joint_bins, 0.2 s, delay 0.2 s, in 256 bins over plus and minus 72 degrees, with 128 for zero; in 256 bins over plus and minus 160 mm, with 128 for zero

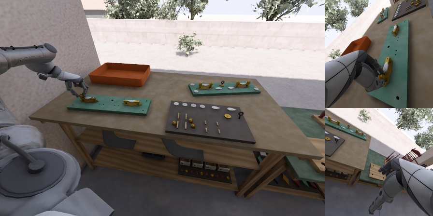R joints 15 137 -14 127 110 -36 35, 501 -450 255, 0 0 -100, 100 0 0, 104, tips 9 -10 133, 25 112 135, 7 113 135, -11 113 131. L joints 63 103 -85 59 151 -64 -73, 454 784 66, -1 0 -100, -88 47 1, 16, tips 16 -33 133, 26 -65 135, 6 -65 135, -11 -46 60. Torso joints 572. Base. Head 29 39. Camera 128 44 483, 68 38 -63, 49 -87 0

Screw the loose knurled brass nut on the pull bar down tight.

128 128 128 128 128 128 128 255 128 128 128 128 128 128 128 128 128 128 128 128 122 134 130 147 96 148 180 49 128 128 128 128 128 128 128 127 128 128 128 129 128 128 128 128 128 128
